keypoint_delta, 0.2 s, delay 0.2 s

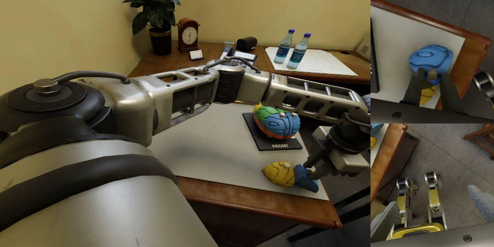R 307 127 -64, 0 100 0, 58 0 -81, 110. L 354 401 218, 0 100 0, -9 0 -100, 26. Base. Head 54 45. Camera 1230, 0 71 71, 100 0 0

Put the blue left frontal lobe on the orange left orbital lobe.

L500505500502500525498500474 B500500500
